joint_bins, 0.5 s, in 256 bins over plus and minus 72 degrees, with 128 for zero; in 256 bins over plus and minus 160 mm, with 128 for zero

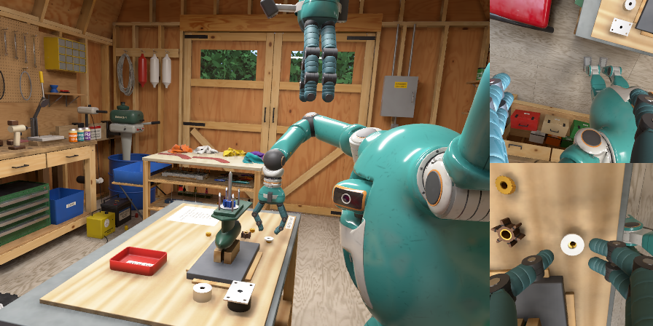R joints 79 89 -84 134 -97 68 74, 323 -293 65, 1 1 -100, -98 19 -1, 38, tips 0 -28 146, 12 27 147, -12 27 146. L joints 10 144 30 88 -34 109 -64, 305 316 504, 0 0 -100, 0 -100 0, 126, tips 0 75 145, 12 -74 147, -12 -74 147. Torso joints 475. Base. Camera 384 862 485, 3 -98 -17, -100 -4 5

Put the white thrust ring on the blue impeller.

125 126 127 126 124 126 129 77 128 128 128 128 128 128 128 128 128 128 128 128 128 128 128 128 255 128 128 128 128 128 128 128 128 128 128 128 128 128
